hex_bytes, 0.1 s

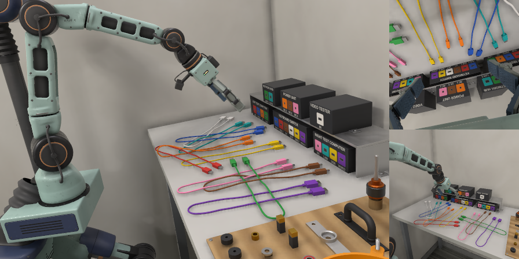R 84 301 1106, 57 81 15, -24 -1 97, 138. Base. Camera 444, -4 32 95, 99 14 0

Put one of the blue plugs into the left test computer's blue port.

7F28548808127FE8164A4800800800
